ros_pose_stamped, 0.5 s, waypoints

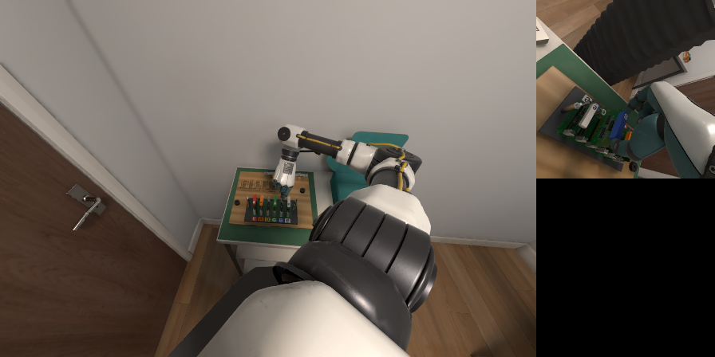R 296 -425 165, 19 10 -98, -61 79 -4, 28, tips 15 16 125, 15 74 125, 6 45 63, -10 43 56, -22 42 51. Base. Head -47 49. Camera 42 -63 753, 44 -48 -76, -74 -68 0
pose: {position: {x: 0.2965, y: -0.4254, z: 0.1652}, orientation: {x: -0.324, y: 0.940, z: 0.015, w: 0.108}}
gripper: {position: 0.0283}
thumb: {thumb_x: 0.0151, thumb_y: 0.0164, thumb_z: 0.1245}
index: {index_x: 0.0151, index_y: 0.0740, index_z: 0.1253}
middle: {middle_x: 0.0063, middle_y: 0.0453, middle_z: 0.0628}
ring: {ring_x: -0.0099, ring_y: 0.0429, ring_z: 0.0557}
little: {little_x: -0.0218, little_y: 0.0422, little_z: 0.0506}
base: {forward: 0.0000, left: 0.0000, turn_left: 0.000}
head: {pan: -0.827, tilt: 0.862}

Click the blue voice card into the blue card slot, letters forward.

pose: {position: {x: 0.2899, y: -0.4221, z: 0.1362}, orientation: {x: -0.330, y: 0.935, z: 0.050, w: 0.121}}
gripper: {position: 0.0131}
thumb: {thumb_x: 0.0160, thumb_y: 0.0320, thumb_z: 0.1223}
index: {index_x: 0.0167, index_y: 0.0592, index_z: 0.1225}
middle: {middle_x: 0.0063, middle_y: 0.0446, middle_z: 0.0624}
ring: {ring_x: -0.0102, ring_y: 0.0423, ring_z: 0.0558}
little: {little_x: -0.0213, little_y: 0.0418, little_z: 0.0509}
